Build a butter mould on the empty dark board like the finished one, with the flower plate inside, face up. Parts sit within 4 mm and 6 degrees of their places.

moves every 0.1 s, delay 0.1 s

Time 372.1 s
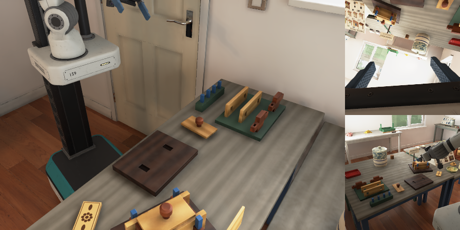C536 R472571505544547424567539563110e370490554

hold
R500502500
R500506500e500506500
R500512500e499513500
R500518500e499520500
R500523500e502521500
R500528500e505522500
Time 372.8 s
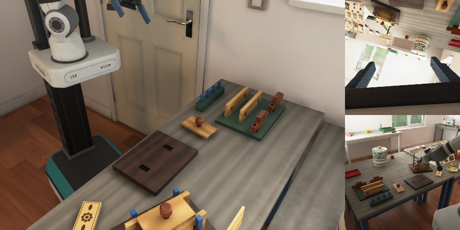C536 R472576505544547424567539563110e370494554

R500527500e504522500
R500524500e501522500
R500520500e499522500
R500521500e499522500
R500522500e500522500
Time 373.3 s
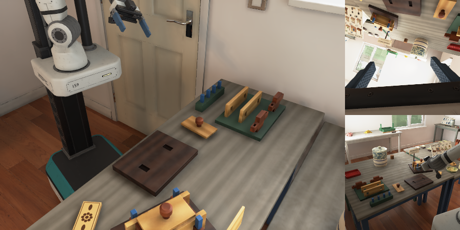C536 R472589505544547424567539563110e372505554

R500521500e499522500
R500521500e499522500
R500521500e499522500
R500522500e500522500
R500521500e499522500
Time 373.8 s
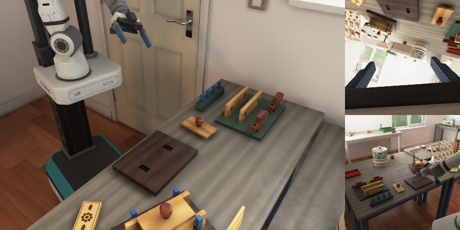C536 R472600505544547424567539563110e371516554

R500521500e499522500
R500522500e500522500
R500522500e500522500
R500521500e499522500
R500516500e495523500
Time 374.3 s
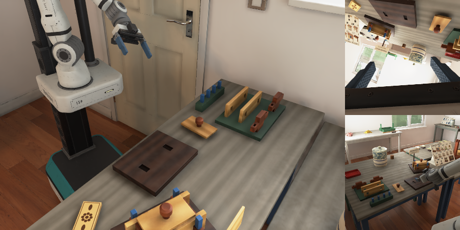C536 R472611505544547424567539563110e371527554

R500510500e495518500
hold
hold
hold
hold
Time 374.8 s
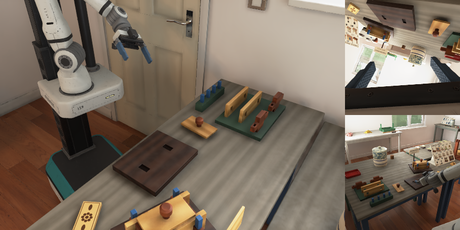C536 R472615505544547423567539563110e370534554

hold
R498501493501503499464
R495501484503508497500
R489502469505515494500
R484502458507522491500
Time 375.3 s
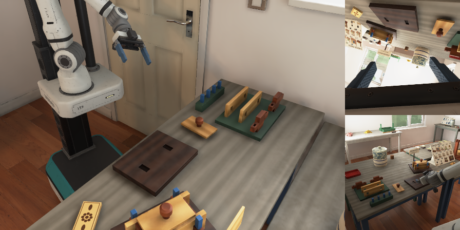C536 R471615500540548422572536559102e371534555

R482502452509526488500
R482503451510528486500
R483503454509528484500
R485504457508528483500
R488504460508527482500
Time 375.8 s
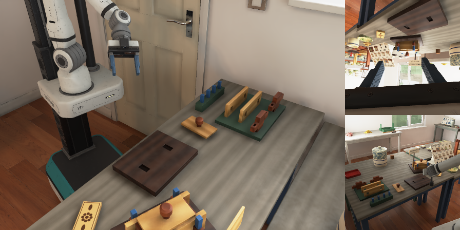C536 R463617477515555418597509524074e381533555

R491505462508527482500
R492506464507526481500
R494507465506526481500
R495508466505526480500
R496509466504525480500
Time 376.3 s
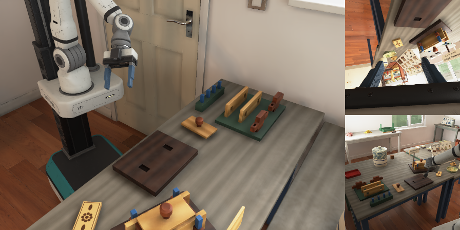C536 R459620459498564423595477478074e393533549

R497510467504525479500
R497510467503525479500
R498511468503526480500
R498513468503525480500
R498514467502525480500
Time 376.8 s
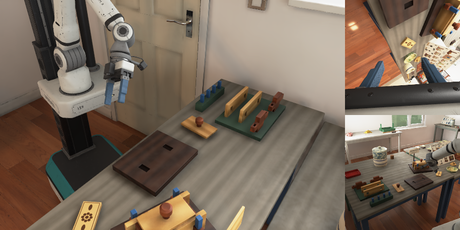C536 R458625442489571431563451440074e404535538

R497514467502525480500
R498515468501526480500
R498516468501526480500
R497518467501526480500
R497519467501526480500
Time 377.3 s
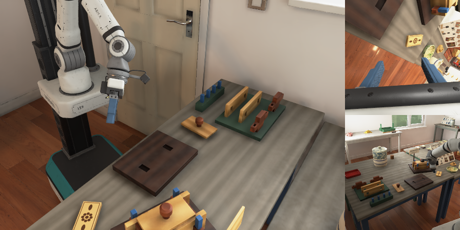C536 R457633426486578439511440421074e411540524

R497519467500526480500
R496520467499526480500
R495521467499526481500
R495522467500526481500
R494522467500526481500
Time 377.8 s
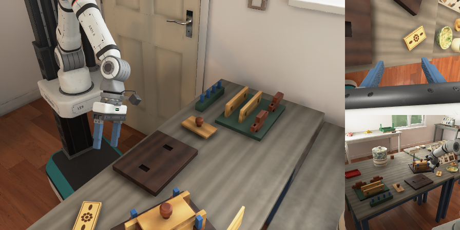C536 R455644409487583446456446428074e416547509

R493523466499527481500
R492525467499527481500
R492526467499527481500
R489526467499527481500
R488526467499526482500
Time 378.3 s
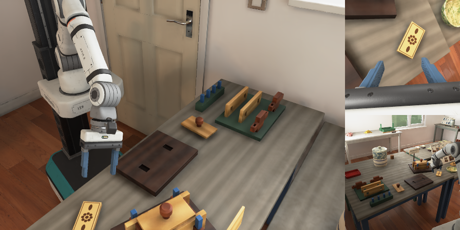C536 R451656392491587451414469460074e418558494

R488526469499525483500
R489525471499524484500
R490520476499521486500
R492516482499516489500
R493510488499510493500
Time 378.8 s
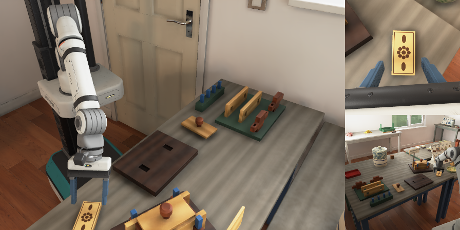C536 R446668378496588453400494499074e417570481

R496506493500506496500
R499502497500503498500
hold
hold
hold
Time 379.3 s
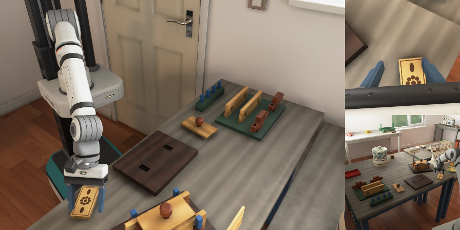C536 R445670375497588453400500507074e416573478

R499495503
R497490508500499500500
R494489519
R492493527
R492503530500499500500
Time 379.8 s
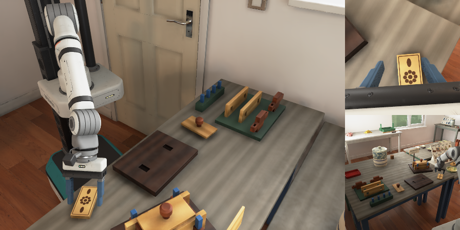C536 R443667380497588453400500506074e415569481

R493510525
R495513515
R498510506
hold
hold
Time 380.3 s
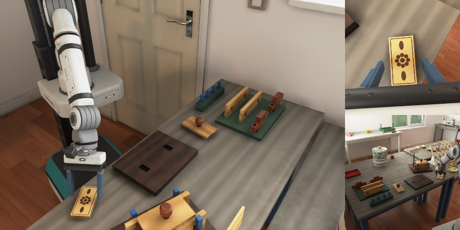C536 R441672388497588453400500505074e413564485

hold
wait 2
R499505497
R499510495500500499495
R499512494
R500509495
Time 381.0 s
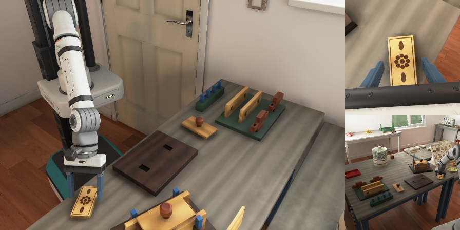C536 R440674387498588453400500505074e413565484

R500505498
R499502499
R499500500
hold
hold
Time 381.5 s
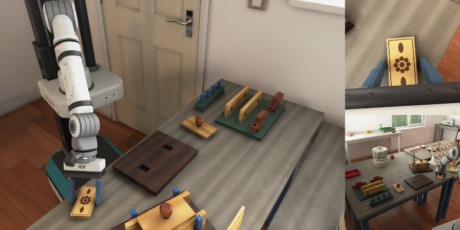C536 R440676386498588453400501505069e414567482

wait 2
R500500500500500500460
R500500500500500500460
R500500500500500500460
R500499501500500500460
R500499501500500500460
R500499500500500500490
R500500500500500500490
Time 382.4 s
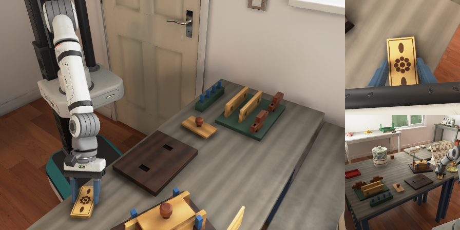C536 R440676386498588453400501505054e414567482

R500500500500500500490
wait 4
R500493500
R501486501500502500500
R505476505500505500500
R512470511500507500500
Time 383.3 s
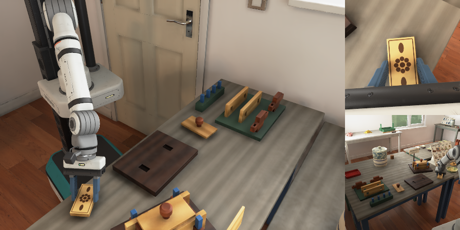C536 R441673386497588453400501507054e414566483

R523468520500509500500
R532470528500511500500
R537476533500512501500
R539482534500512501500
R540488535500512500500
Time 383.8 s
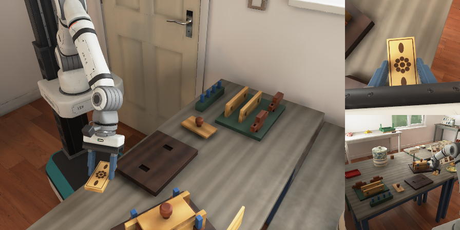C536 R454659399489588454403500524054e419559493

R541493536500512500500
R542496536500512500500
R543498536500512500500
R542501536501512499500
R541504536501511500500
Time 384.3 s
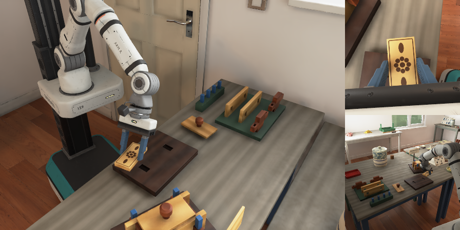C536 R475656417479588457410500544054e430559501

R537508532500510500500
R531513527500509500500
R521516519500508499500
R513516511500505499500
R506513505500503500500
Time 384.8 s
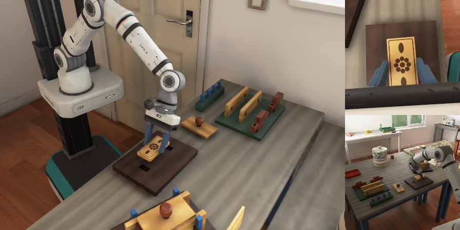C536 R490662430473588462419500558054e442564505

R502508502
R500504500501501500500
R499501500
hold
R500500500
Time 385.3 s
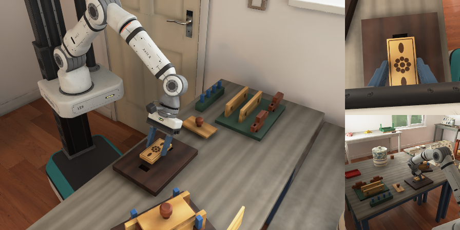C536 R491665431472589463420500560054e444567504

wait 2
R500504500499500500500
R500509499
R500512499
R500511500
R500509501
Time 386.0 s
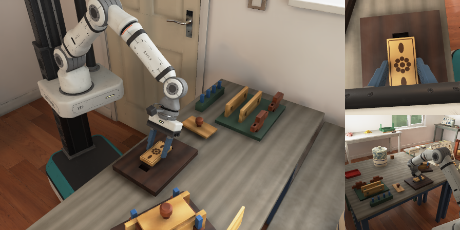C536 R491668431472588462420500560054e445568504

R500506500
R500503500
hold
hold
R499500500500500500515
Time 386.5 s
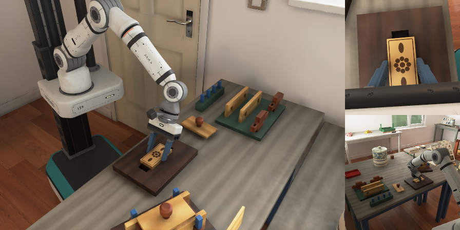C536 R491671431472588462420501560054e446569503

hold
hold
R500500500
hold
hold
R502494502
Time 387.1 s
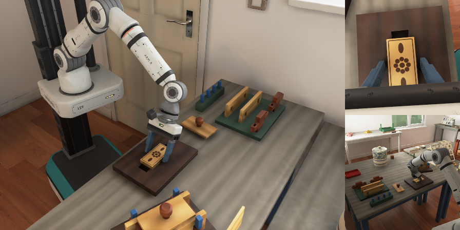C536 R491671431472588462420500560069e446569503

R503488505
R504477507
R504468507
R503460504
R502457502
